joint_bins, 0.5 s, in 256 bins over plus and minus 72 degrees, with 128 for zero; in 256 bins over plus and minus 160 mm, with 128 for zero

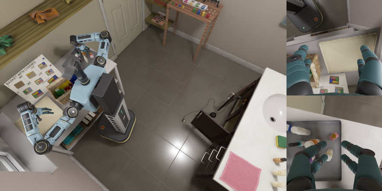R joints 119 81 -121 108 -103 96 29, 416 -469 945, -3 -32 -95, -100 7 0, 32, tips 19 -24 131, 19 24 131, -19 24 131, -19 -24 131. L joints 133 88 -114 131 -77 100 105, 346 314 1022, 4 -3 -100, 50 87 0, 112, tips 19 66 131, 19 -66 131, -19 -66 131, -19 66 131. Torso joints 663. Base. Camera -588 424 2210, 17 -41 -90, -94 -33 -3

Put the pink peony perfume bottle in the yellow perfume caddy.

121 130 126 127 123 118 125 73 128 128 128 128 128 128 128 128 128 128 128 128 128 128 128 128 128 128 128 255 128 128 128 128 128 128 128 128 128 128 128 128 128 128 128 128
